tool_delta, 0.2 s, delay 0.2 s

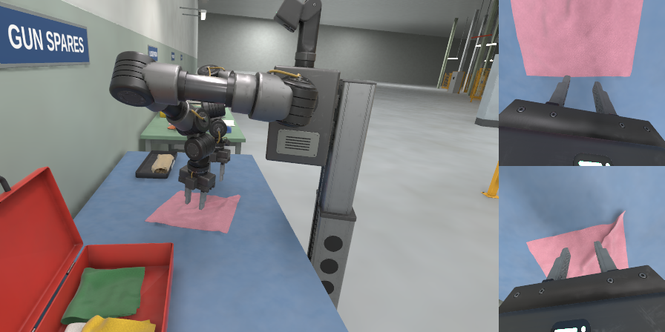R -110 456 1192, 0 100 -1, 97 0 -23, 46. L -150 456 936, -9 98 15, 91 14 -38, 43. Base. Camera 1351, 2 32 95, 100 -7 0

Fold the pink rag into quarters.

R499475498500502491500 L510472502488488474503 B500500500
